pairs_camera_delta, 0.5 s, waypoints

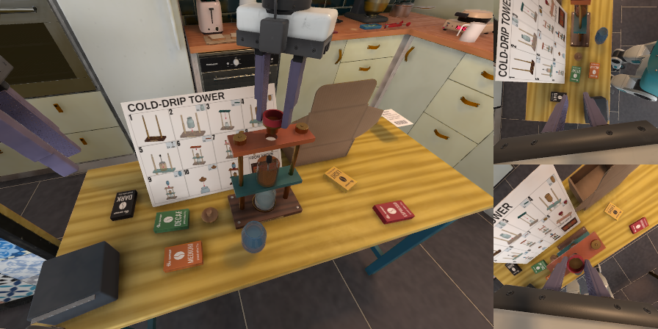R 52 -92 382, 0 70 72, 87 35 -34, 41. L -295 -12 327, 19 61 77, 44 65 -62, 38. Base. Head 8 46. Camera 521, 0 -69 -72

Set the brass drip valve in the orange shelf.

R: position x=+0 y=+7 z=+9 rotation rx=+0.3 ry=+0.1 rz=+0.0 grip=-3 | L: position x=+0 y=+0 z=+0 | base forward=+0 left=+0 turn_left=+0.0 | head pan=-0.1 tilt=+0.0
